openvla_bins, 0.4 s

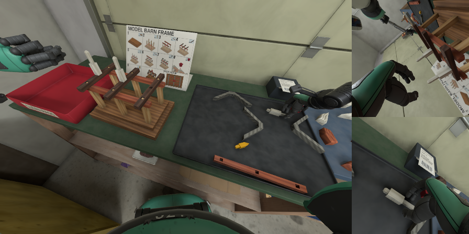R 525 -20 559, -1 63 78, 45 -69 56, 27, tips 15 26 125, 23 68 125, 6 68 125, -10 40 66, -21 39 60. L -361 -196 345, 42 -70 58, -90 -34 25, 27, tips 15 -26 125, 24 -68 126, 6 -68 125, -10 -40 67, -22 -39 59. Base. Camera 448, 1 -62 -78

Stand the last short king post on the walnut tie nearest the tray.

128 131 132 128 128 128 71 128 128 128 128 128 128 128 128 128 128 128 128 128 128 128 128 128 128 128 128 128 72 128 128 128 128 128 128 128 128 128 128 128 128 128 128 128 128 128 128
